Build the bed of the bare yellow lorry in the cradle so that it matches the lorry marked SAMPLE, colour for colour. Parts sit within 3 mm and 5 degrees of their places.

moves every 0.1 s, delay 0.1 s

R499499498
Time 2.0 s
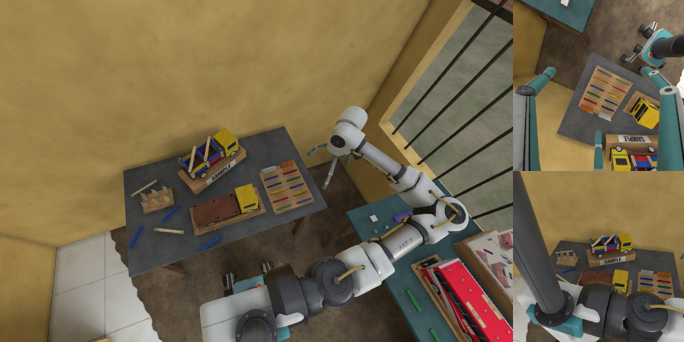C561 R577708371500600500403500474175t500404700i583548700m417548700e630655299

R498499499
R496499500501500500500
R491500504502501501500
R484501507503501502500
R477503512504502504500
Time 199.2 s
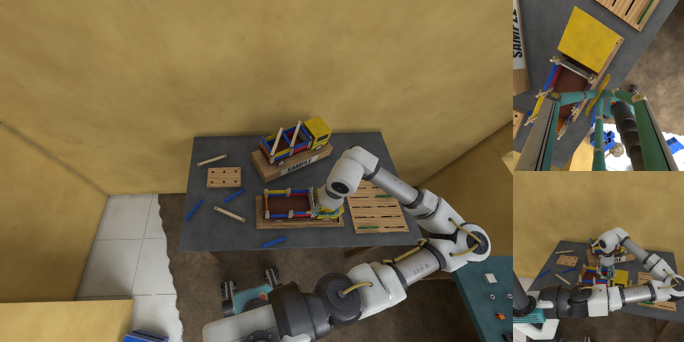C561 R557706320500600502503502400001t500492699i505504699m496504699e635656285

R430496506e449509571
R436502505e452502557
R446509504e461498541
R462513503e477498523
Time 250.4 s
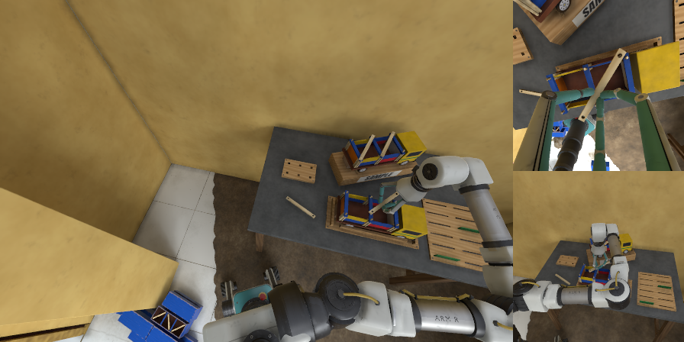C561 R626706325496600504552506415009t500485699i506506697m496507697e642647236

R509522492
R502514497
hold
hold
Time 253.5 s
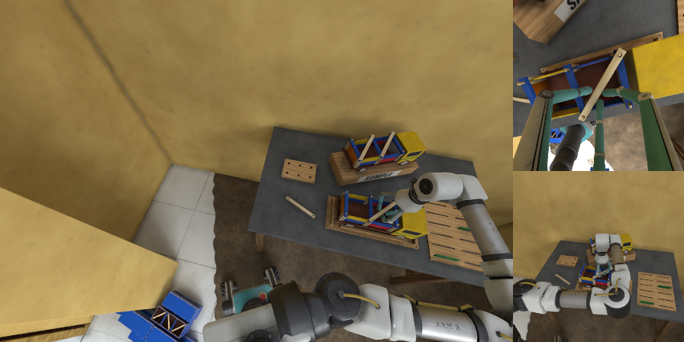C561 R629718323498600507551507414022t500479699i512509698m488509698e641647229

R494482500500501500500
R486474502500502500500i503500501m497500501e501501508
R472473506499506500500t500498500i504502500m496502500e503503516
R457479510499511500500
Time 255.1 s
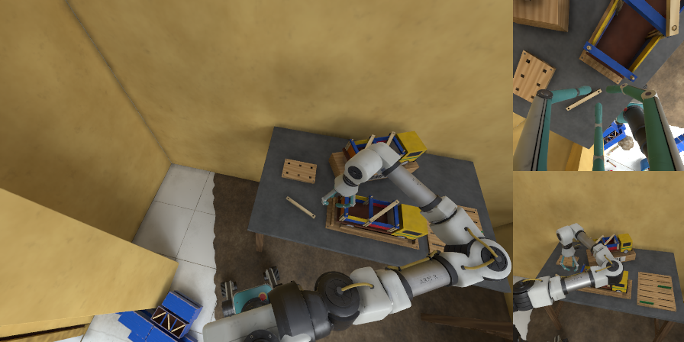C561 R576716335499600502479502402034t500477699i520512699m480512699e640653269

R455524509499523500500
R457528509499523500500
R461534508499522500500
R465541507499520500500e485515529
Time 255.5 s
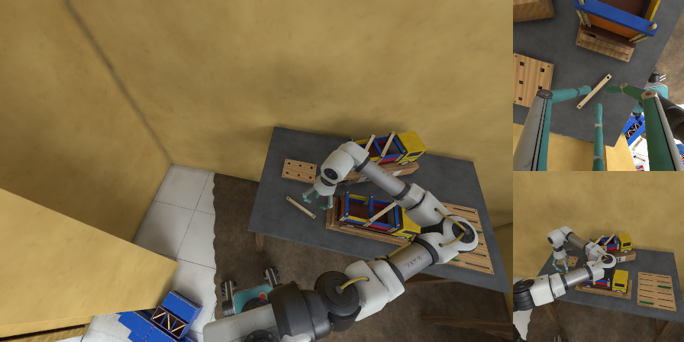C561 R562725338500600500453500412034t500477699i520512699m480512699e634659285

R472544505500516500500
R481543503500511500500
R489535501
R496525499
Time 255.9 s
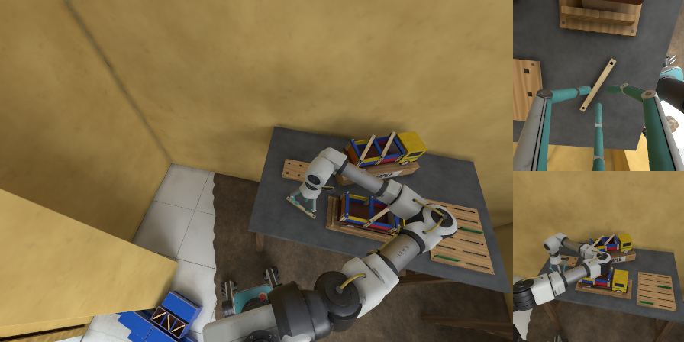C561 R553740340500600499438500421034t500477699i520512699m480512699e629665295

R498514499
R499507499
hold
hold
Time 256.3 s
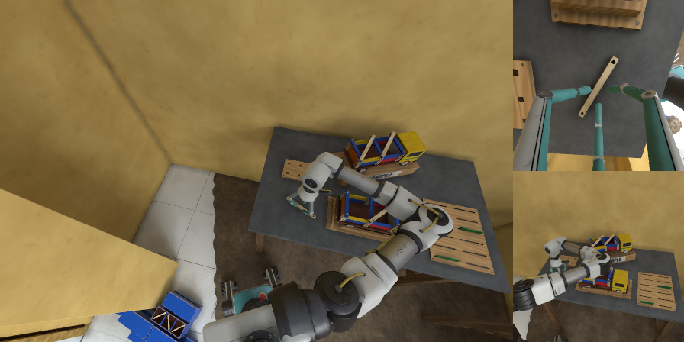C561 R552745341500600500437500422034t500477699i520512699m480512699e629667296

hold
R499502499
R499506500
R498512500500501500500
R498516500t500502500i498499500m502499500
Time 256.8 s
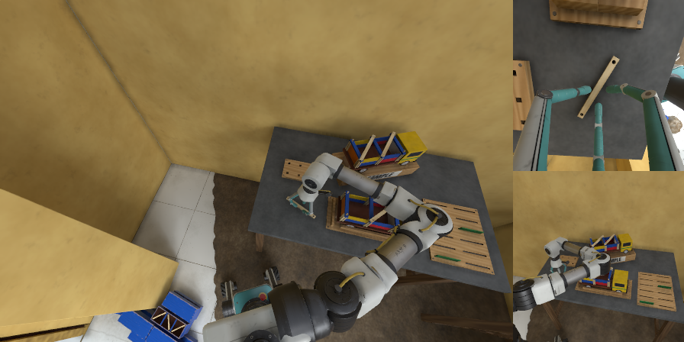C561 R552747341500600500438500422034t500477699i520512699m480512699e629667296

R499515499t500508500i493496500m507496500
R500511499t500501500i499499500m501499500
Rt500505499i493496498m507496498
Rt500502500i499499500m501499500
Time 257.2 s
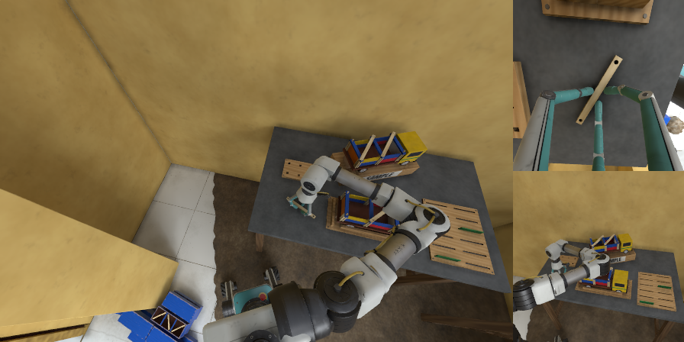C561 R552752341500600499437500422026t500481699i517510699m484509699e628668296

R499500499i497498501m503498501
Rt500498501i498499501m502499501
Ri496498500m503498500
Rt500504499i496498499m504498499
Rt500509498i492495497m508495497
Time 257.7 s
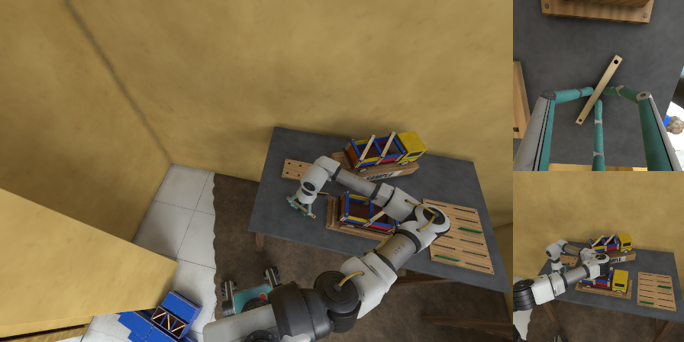C561 R552752341500600500437500422019t500482700i513507699m487507699e628668296

Rt500512496i489493495m512493495
hold
Rt500512496i494493497m505493497
R499496498i494493497m506493497
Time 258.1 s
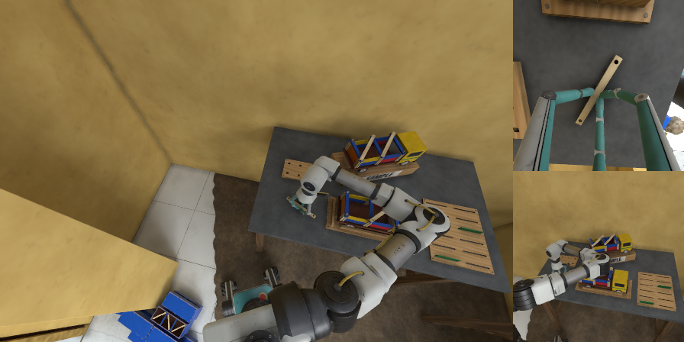C561 R552752341500600500437500422009t500484699i505506697m495506697e628669296

R499489499
R501475499500498500500
R503459499501495500500
R506449497501489500500
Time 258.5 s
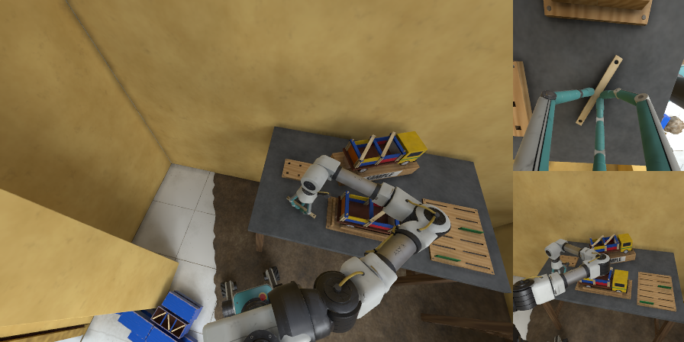C561 R552749341500600500437500422009t500484699i505506697m495506697e628668296

R509446496501483501500
R514449496501479501500
R518453495501477501500
R523458494501476500500
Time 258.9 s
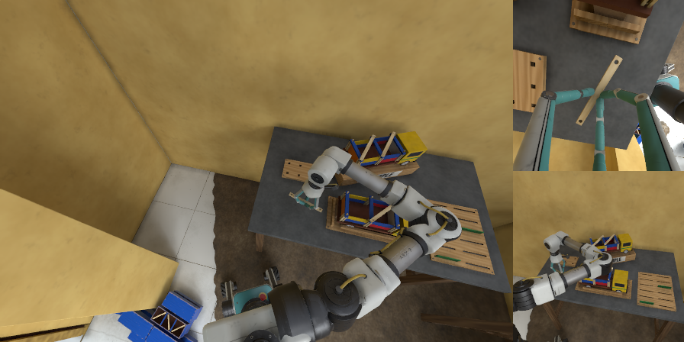C561 R556732340499600501451500413009t500485698i505506697m495506697e631663292

R526462492501476500500
R530465492501476500500
R534469491501476500500
R537472491502476500500
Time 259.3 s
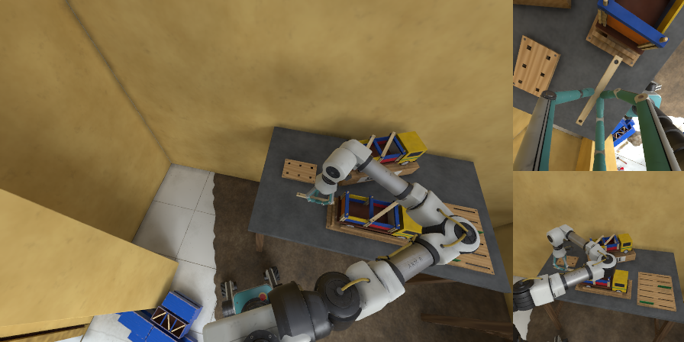C561 R564719338498600502478502403009t500484699i505506697m495506697e635658284

R539476491502476500500
R541479491502477499500
R542482490501477499500
R543485490501476499500e508491459
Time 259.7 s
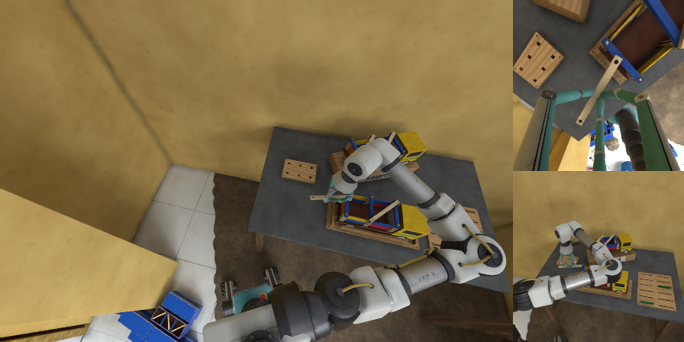C561 R577710336497600504506504400009t500484699i505506697m495506697e640653270

R543486489502476499500e507493457
R545490489502476499500
R548494489502477499500
R546503489501481499500
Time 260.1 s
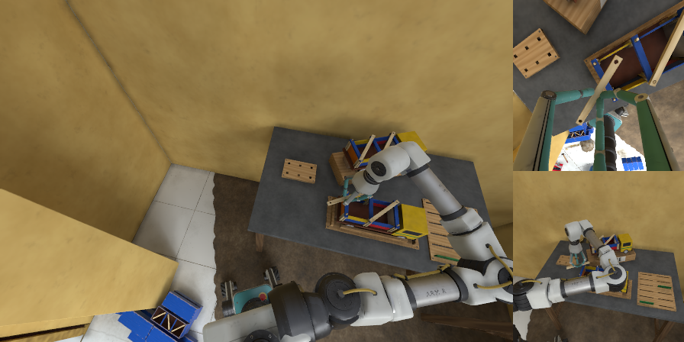C561 R592706333497600505533506406009t500484699i505506697m495506697e642650256

R539514490501486500500
R526520493501491500500
R514519496
R505513498
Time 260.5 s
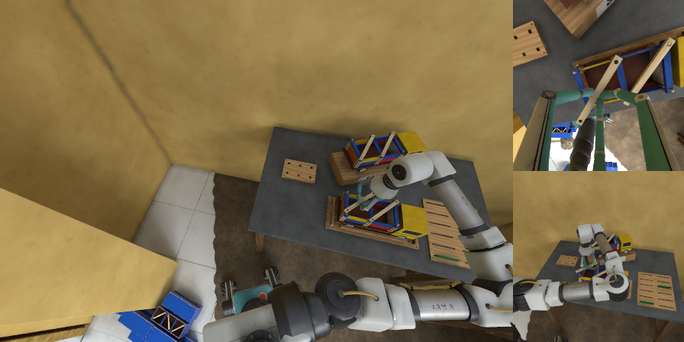C561 R606710330496600505550507414009t500484699i505506697m495506697e642648245

hold
hold
hold
hold
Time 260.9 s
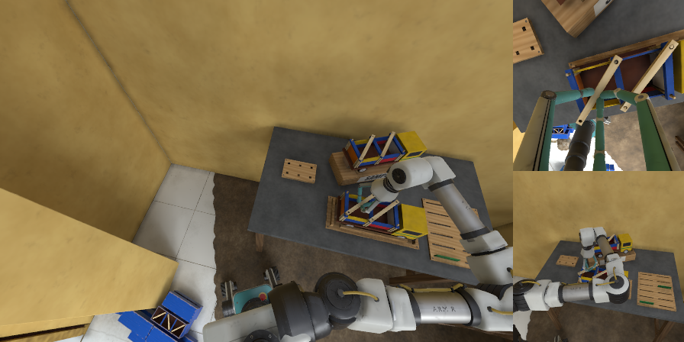C561 R608713330496600506552507415009t500484699i505506697m495506697e642647243

R499500499
R499501499501500499500
R499503499
R499504498
R499505498
